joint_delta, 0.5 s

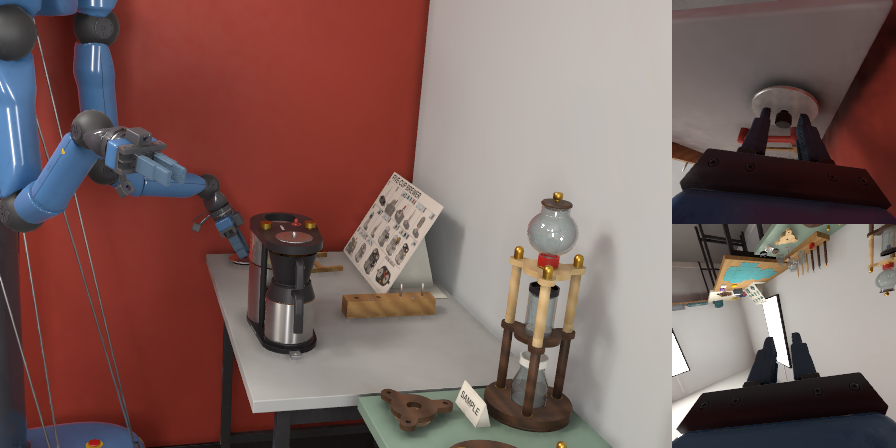R joints 30 -1 138 0 -59 0, 508 -463 469, 85 -49 -21, 50 87 0, 23. L joints 44 -3 85 20 -58 -44, 424 458 31, 50 7 -86, -14 99 0, 38. Torso joints 767. Base. Camera 937 -1744 781, -10 96 -28, 99 13 7

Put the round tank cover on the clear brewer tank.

L500502496500498501462 B500500500
